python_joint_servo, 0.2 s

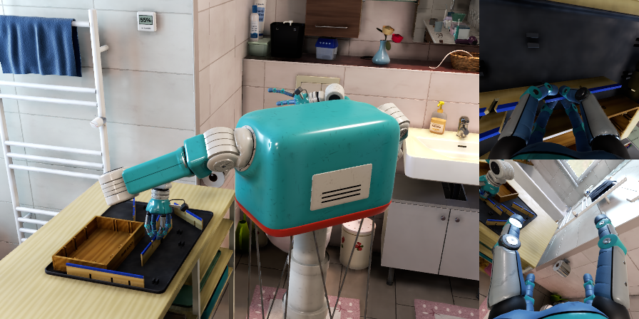R joints 32 37 -10 135 58 -68 100, 442 -120 1201, 59 75 -30, 79 -61 1, 126, tips 0 -73 123, 72 0 123, 0 72 123, -72 0 123. L joints 36 59 -56 103 -114 96 -127, 347 375 847, -24 20 -95, -97 -13 22, 8, tips 0 9 124, 11 0 123, 0 -12 124, -12 0 124. Torso joints 531. Base. Camera -1138 797 1754, 83 -41 -38, -43 -90 1
right.servo_j([0.555, 0.648, -0.174, 2.358, 1.021, -1.179, 1.738])
right.gripper.move(0.126)
right.move_thumb(0.000, -0.073, 0.123)
right.move_index(0.072, 0.000, 0.123)
right.move_middle(0.000, 0.072, 0.123)
right.move_ring(-0.072, 0.000, 0.123)
left.servo_j([0.627, 1.033, -0.984, 1.795, -1.996, 1.667, -2.209])
left.gripper.move(0.008)
left.move_thumb(0.000, 0.009, 0.124)
left.move_index(0.011, 0.000, 0.123)
left.move_middle(0.000, -0.012, 0.124)
left.move_ring(-0.012, 0.000, 0.124)
torso.move(0.531)
base.move(0.000, 0.000, 0.000)

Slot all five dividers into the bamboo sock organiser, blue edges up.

left.gripper.move(0.007)
left.move_thumb(0.000, 0.008, 0.123)
left.move_index(0.007, 0.000, 0.123)
left.move_middle(0.000, -0.011, 0.123)
left.move_ring(-0.011, 0.000, 0.123)
